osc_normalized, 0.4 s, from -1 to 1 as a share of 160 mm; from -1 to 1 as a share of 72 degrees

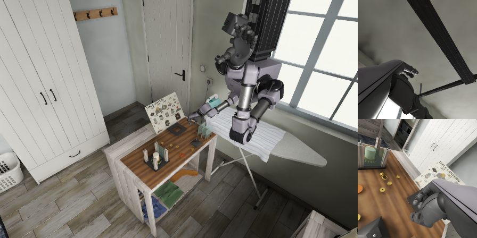R 212 -330 209, 2 -2 -100, 71 -71 3, 16, tips 15 31 124, 22 63 126, 5 63 125, -11 40 66, -27 38 59. L 512 331 1127, 86 44 25, 36 -18 -92, 96, tips 15 12 123, 26 -105 124, 5 -106 125, -16 -106 122, -40 -102 103. Base. Camera 967 835 1322, -37 -70 -61, -88 47 0

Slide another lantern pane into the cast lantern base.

[-0.604, -0.134, -0.059, 0.009, 0.005, -0.266, 0.66, 0.000, 0.000, 0.000, 0.000, 0.000, 0.000, 0.000, 0.000, 0.000, 0.000, 0.000, 0.000, 0.000, 0.000, 0.000, 0.000, 0.000, 0.000, 0.000, 0.000, 0.000, -1.00, 0.000, 0.000, 0.000, 0.000, 0.000, 0.000, 0.000, 0.000, 0.000, 0.000, 0.000, 0.000, 0.000, 0.000, 0.000, 0.000, 0.000, 0.000]
